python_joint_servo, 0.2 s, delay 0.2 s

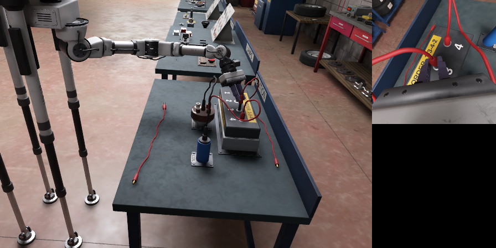R joints -41 82 79 67 -103 -58 36, 965 -41 958, 41 -58 -70, -82 -57 -1, 18. Torso joints 643. Base. Camera 732 -1163 1502, 0 85 -53, 100 4 6
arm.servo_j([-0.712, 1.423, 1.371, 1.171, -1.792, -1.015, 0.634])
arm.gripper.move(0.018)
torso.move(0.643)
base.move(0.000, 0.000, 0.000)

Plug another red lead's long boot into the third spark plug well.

arm.servo_j([-0.715, 1.420, 1.385, 1.173, -1.796, -1.001, 0.639])
arm.gripper.move(0.000)
torso.move(0.642)
